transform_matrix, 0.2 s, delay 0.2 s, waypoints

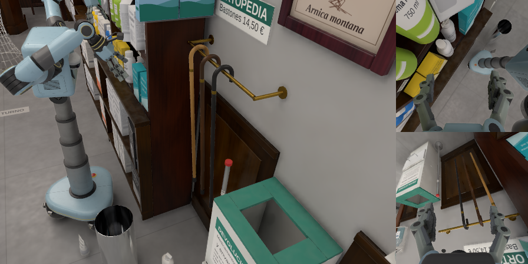R 385 -488 1465, 62 3 -79, 12 98 13, 104. L 259 341 1407, 26 -26 -93, -71 -70 0, 104. Camera 361 -1724 2070, 23 76 -61, 97 -24 7
right matrix: -0.778 0.122 0.616 0.385 0.178 0.983 0.031 -0.488 -0.602 0.134 -0.787 1.465; gripper: 0.104
left matrix: 0.655 -0.710 0.261 0.259 -0.660 -0.705 -0.260 0.341 0.368 -0.001 -0.930 1.407; gripper: 0.104

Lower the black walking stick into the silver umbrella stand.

right matrix: -0.778 0.122 0.616 0.385 0.179 0.983 0.031 -0.488 -0.602 0.134 -0.787 1.465; gripper: 0.064
left matrix: 0.655 -0.709 0.260 0.259 -0.660 -0.705 -0.260 0.341 0.368 -0.001 -0.930 1.407
